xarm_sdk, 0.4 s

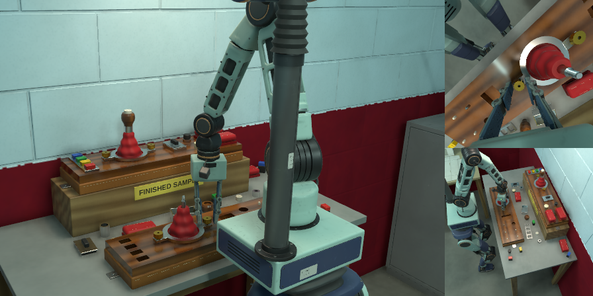R 320 43 97, 0 0 -100, 43 90 0, 34. Base. Camera -784 778 751, 77 -55 -32, -57 -82 3
arm.set_servo_cartesian([320.3, 43.3, 97.4, -179.9, 0.1, 154.6])
arm.set_gripper_position(209)
base.move(0.0, 0.0, 0.0)

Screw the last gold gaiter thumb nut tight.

arm.set_servo_cartesian([320.2, 43.8, 97.4, -179.8, 0.1, 192.6])
arm.set_gripper_position(129)
base.move(0.0, -0.1, 0.0)
